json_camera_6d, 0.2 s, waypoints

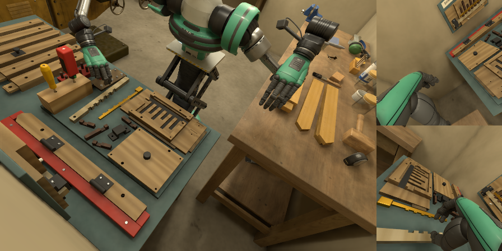R -360 -198 844, -7 73 68, 64 56 -53, 26, tips 15 28 123, 23 68 125, 6 69 125, -10 40 65, -21 39 59. L 266 -103 642, -21 60 77, 55 -58 61, 96, tips 15 12 123, 21 -106 124, 4 -106 125, -13 -107 122, -28 -104 102. Base. Camera 1515, 21 -61 -77
{"right": {"position": [-0.360, -0.198, 0.844], "rotation": [0.769, -0.389, 0.508, 0.635, 0.557, -0.535], "gripper": 0.026, "thumb": [0.015, 0.028, 0.123], "index": [0.023, 0.068, 0.125], "middle": [0.006, 0.069, 0.125], "ring": [-0.010, 0.040, 0.065], "little": [-0.021, 0.039, 0.059]}, "left": {"position": [0.266, -0.103, 0.642], "rotation": [-0.811, -0.548, 0.206, 0.545, -0.578, 0.607], "gripper": 0.096, "thumb": [0.015, 0.012, 0.123], "index": [0.021, -0.106, 0.124], "middle": [0.004, -0.106, 0.125], "ring": [-0.013, -0.107, 0.122], "little": [-0.028, -0.104, 0.102]}, "base": [0.000, 0.000, 0.000]}

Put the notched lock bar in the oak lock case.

{"right": {"position": [-0.359, -0.194, 0.855], "rotation": [0.695, -0.466, 0.548, 0.712, 0.549, -0.437], "gripper": 0.034, "thumb": [0.015, 0.023, 0.124], "index": [0.024, 0.072, 0.125], "middle": [0.007, 0.071, 0.125], "ring": [-0.010, 0.040, 0.066], "little": [-0.021, 0.039, 0.060]}, "left": {"position": [0.266, -0.103, 0.642], "rotation": [-0.811, -0.548, 0.206, 0.545, -0.578, 0.607], "gripper": 0.096, "thumb": [0.015, 0.012, 0.123], "index": [0.021, -0.106, 0.124], "middle": [0.004, -0.106, 0.125], "ring": [-0.013, -0.107, 0.122], "little": [-0.028, -0.104, 0.102]}, "base": [0.000, 0.000, 0.000]}
